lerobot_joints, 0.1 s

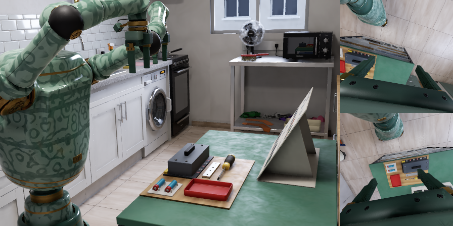R joints 142 4 -95 79 -89 119 -145, 411 35 406, 0 0 -100, 0 100 0, 110. L joints 120 -9 63 107 3 144 15, 316 475 381, 0 -1 -100, 0 100 -1, 110. Torso joints 275. Base. Camera 949 -1181 568, -33 91 -24, 94 33 -3
{"right_j1.pos": 142.1, "right_j2.pos": 4.2, "right_j3.pos": -94.5, "right_j4.pos": 79.0, "right_j5.pos": -89.0, "right_j6.pos": 119.0, "right_j7.pos": -144.7, "right_grip.pos": 100, "left_j1.pos": 120.4, "left_j2.pos": -9.4, "left_j3.pos": 63.3, "left_j4.pos": 106.7, "left_j5.pos": 3.1, "left_j6.pos": 144.3, "left_j7.pos": 14.9, "left_grip.pos": 100, "t1.pos": 275.0, "forward.pos": 0.0, "left.pos": 0.0, "turn_left.pos": 0.0}

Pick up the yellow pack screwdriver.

{"right_j1.pos": 142.1, "right_j2.pos": 4.1, "right_j3.pos": -94.6, "right_j4.pos": 78.9, "right_j5.pos": -89.0, "right_j6.pos": 119.0, "right_j7.pos": -144.8, "right_grip.pos": 100, "left_j1.pos": 120.4, "left_j2.pos": -9.3, "left_j3.pos": 63.3, "left_j4.pos": 106.7, "left_j5.pos": 3.1, "left_j6.pos": 144.3, "left_j7.pos": 15.0, "left_grip.pos": 100, "t1.pos": 275.1, "forward.pos": 22.2, "left.pos": 29.1, "turn_left.pos": 0.5}
